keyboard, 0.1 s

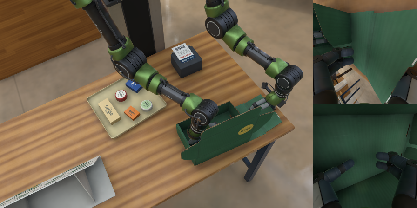R 106 1126 525, 36 92 15, 85 -39 36, 45, tips 0 -31 129, 12 31 131, -12 31 131. L 322 1116 618, -61 75 -26, 69 67 29, 46, tips 0 32 130, 12 -30 130, -12 -31 131. Base. Camera 1141, -9 84 53, 99 10 0

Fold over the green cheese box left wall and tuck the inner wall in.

R> z16 L> a2 r5 s1 x1
